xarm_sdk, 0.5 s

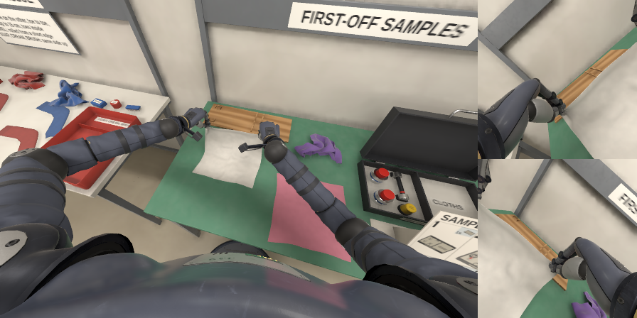R 597 -47 1000, 42 4 -91, 90 9 42, 0, tips 16 45 125, 25 47 125, 6 50 127, -10 43 56, -22 42 51. L 642 208 1001, 39 -16 -91, -84 34 -42, 0, tips 16 -45 124, 24 -49 125, 7 -48 124, -10 -43 56, -22 -42 51. Base. Head 6 57. Camera 120 7 1547, 54 5 -84, 10 -100 0
right.set_servo_cartesian([596.7, -47.0, 1000.2, 155.0, 0.2, 95.4])
right.set_gripper_position(0)
right.move_thumb(16.2, 44.6, 125.0)
right.move_index(24.6, 47.5, 124.8)
right.move_middle(6.1, 49.7, 126.7)
right.move_ring(-10.0, 43.0, 55.9)
right.move_little(-21.8, 41.8, 51.1)
left.set_servo_cartesian([641.6, 208.1, 1001.3, -154.9, 0.0, -111.9])
left.set_gripper_position(0)
left.move_thumb(15.8, -44.9, 123.8)
left.move_index(24.1, -49.1, 125.4)
left.move_middle(6.8, -47.9, 124.2)
left.move_ring(-9.7, -42.9, 55.9)
left.move_little(-22.0, -42.1, 51.0)
base.move(0.0, 0.0, 0.0)
head.move(5.7, 57.2)

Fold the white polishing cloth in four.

right.set_servo_cartesian([572.8, -43.3, 995.4, 154.3, 0.2, 95.4])
right.move_thumb(18.9, 74.2, 110.8)
right.move_index(18.6, 33.4, 118.7)
right.move_middle(4.2, 33.1, 116.3)
right.move_ring(-10.1, 43.3, 55.8)
right.move_little(-21.4, 41.8, 51.1)
left.set_servo_cartesian([618.4, 212.9, 997.1, -154.5, 0.2, -112.0])
left.move_thumb(18.4, -71.2, 110.0)
left.move_index(19.1, -33.7, 118.9)
left.move_middle(4.9, -36.3, 117.8)
left.move_ring(-9.8, -43.1, 55.8)
left.move_little(-21.7, -42.2, 51.0)
base.move(-0.1, 0.0, 0.0)
head.move(5.9, 57.2)
